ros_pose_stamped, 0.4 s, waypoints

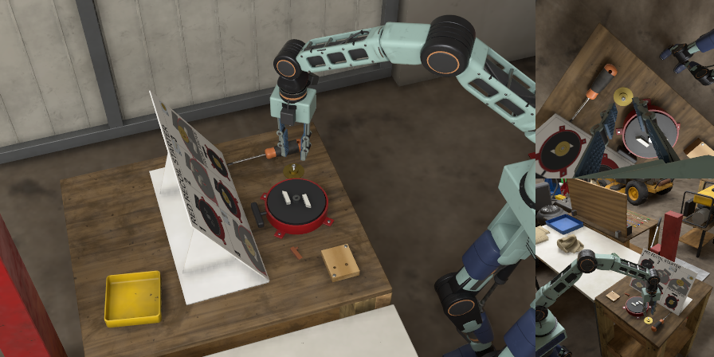R 536 -331 83, 0 1 -100, -83 56 1, 36. Base. Camera 886 922 1434, -14 -65 -75, -97 26 -4
pose: {position: {x: 0.5359, y: -0.3309, z: 0.0835}, orientation: {x: -0.471, y: 0.882, z: 0.005, w: 0.001}}
gripper: {position: 0.0361}
base: {forward: 0.0000, left: 0.0000, turn_left: 0.000}

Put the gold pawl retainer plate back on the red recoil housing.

pose: {position: {x: 0.5387, y: -0.3329, z: 0.0311}, orientation: {x: -0.467, y: 0.884, z: 0.002, w: 0.000}}
base: {forward: -0.0002, left: -0.0001, turn_left: 0.000}
